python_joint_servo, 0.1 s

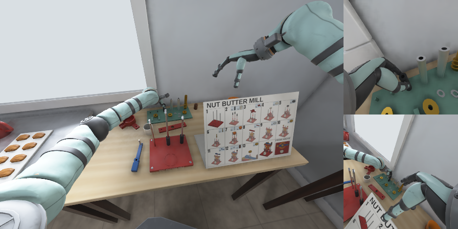R joints 97 49 -54 71 134 -86 35, 581 -66 1183, -24 31 -92, 74 67 3, 81, tips 13 -10 103, 18 89 104, 3 90 105. L joints 68 41 -52 57 60 -59 92, 731 238 900, 22 -36 -91, -85 -53 0, 8, tips 13 -25 105, 13 -55 105, 5 -37 62. Torso joints 243. Base. Head 14 35. Camera 147 22 1375, 72 20 -67, 24 -97 -3
right.servo_j([1.685, 0.862, -0.936, 1.236, 2.332, -1.494, 0.603])
right.gripper.move(0.081)
right.move_thumb(0.013, -0.010, 0.103)
right.move_index(0.018, 0.089, 0.104)
right.move_middle(0.003, 0.090, 0.105)
left.servo_j([1.191, 0.708, -0.902, 0.998, 1.049, -1.038, 1.601])
left.gripper.move(0.008)
left.move_thumb(0.013, -0.025, 0.105)
left.move_index(0.013, -0.055, 0.105)
left.move_middle(0.005, -0.037, 0.062)
torso.move(0.243)
base.move(0.000, 0.000, 0.000)
head.move(0.245, 0.608)

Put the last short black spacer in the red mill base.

left.gripper.move(0.000)
left.move_thumb(0.014, -0.037, 0.101)
left.move_index(0.015, -0.044, 0.101)
left.move_middle(0.005, -0.037, 0.060)
head.move(0.247, 0.609)
